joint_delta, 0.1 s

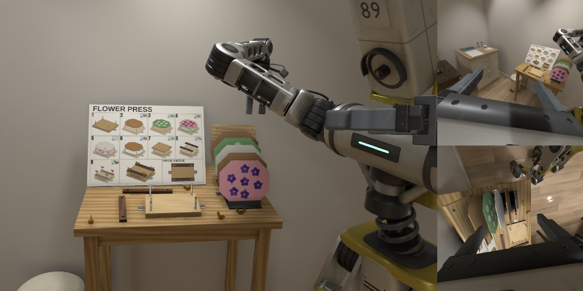R joints 124 43 57 98 60 107 45, 8 -560 303, 16 19 -97, 25 94 22, 110. L joints 55 44 4 108 -68 86 -26, 410 202 473, 32 -93 -20, -94 -29 -20, 110. Torso joints 399. Base. Camera 787 512 576, -49 -82 -29, -86 50 5

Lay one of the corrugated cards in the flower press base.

R554501528489570512565500 B500500500
